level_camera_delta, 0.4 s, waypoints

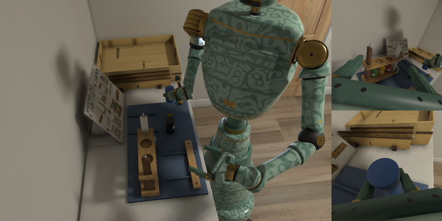R -18 1128 1302, -43 58 69, 85 0 53, 53. L 100 919 673, -83 11 54, 55 1 84, 110. Base. Camera 1250, -2 70 72, 100 3 0

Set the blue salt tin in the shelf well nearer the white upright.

R487450365501459501490 L500500500
